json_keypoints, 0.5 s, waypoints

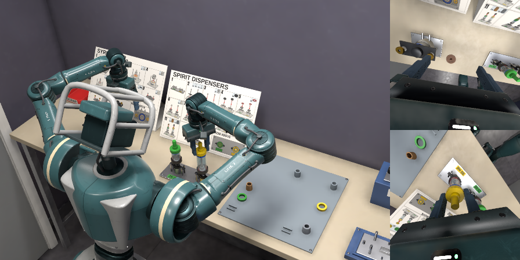R 424 -48 1059, 0 0 -100, -84 54 0, 41. L 467 333 1121, 0 0 -100, 0 -100 0, 110. Base. Camera -631 -781 2175, 64 45 -62, 53 -85 -7
{"right": {"points": [423.7, -48.2, 1178.7, 449.3, -64.6, 1058.7, 397.9, -31.9, 1058.8]}, "left": {"points": [467.0, 333.4, 1241.2, 467.2, 268.4, 1121.2, 467.0, 398.4, 1121.2]}, "base": [0.0, 0.0, 0.000]}

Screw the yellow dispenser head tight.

{"right": {"points": [423.6, -49.2, 1178.8, 424.4, -76.6, 1058.8, 422.7, -21.7, 1058.8]}, "left": {"points": [466.9, 332.7, 1241.1, 467.3, 267.8, 1121.1, 467.0, 397.8, 1121.2]}, "base": [-0.4, -0.3, 0.000]}
